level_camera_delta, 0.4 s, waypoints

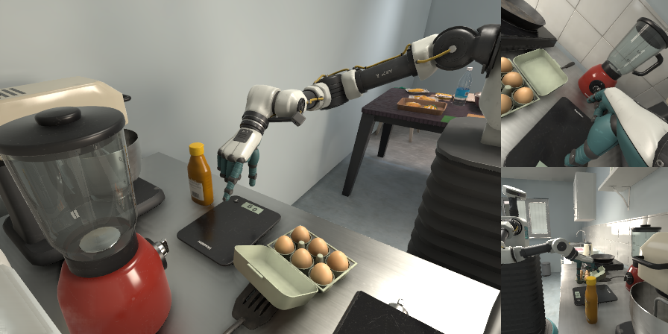R -32 369 588, -12 97 -19, -47 -22 -85, 72, tips 15 -12 123, 15 106 123, 6 44 74, -10 40 67, -21 39 60. Camera 1388, -1 47 88, 100 2 0

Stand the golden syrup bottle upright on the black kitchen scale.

R499499500500500500498t500502501i500497501m500500500r500500499l500500500
